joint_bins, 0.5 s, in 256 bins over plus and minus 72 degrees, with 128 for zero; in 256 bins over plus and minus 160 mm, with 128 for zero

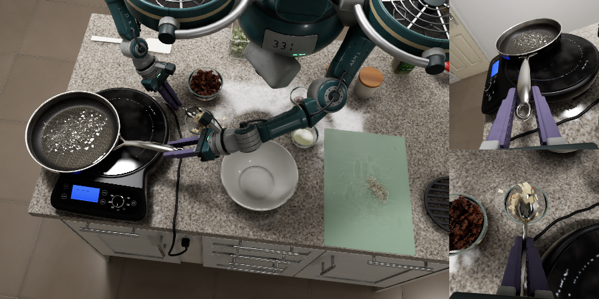R joints 41 105 -105 122 -53 18 -98, 138 -289 68, 20 47 -86, 92 -40 -1, 6. L joints 57 -15 -78 47 -83 35 -67, 332 -268 157, 1 -86 -51, -97 11 -20, 26. Torso joints 723. Camera 790 -113 1159, -43 -1 -90, -11 99 4

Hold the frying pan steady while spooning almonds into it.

139 129 119 128 121 131 134 0 128 128 128 127 128 128 127 0 129
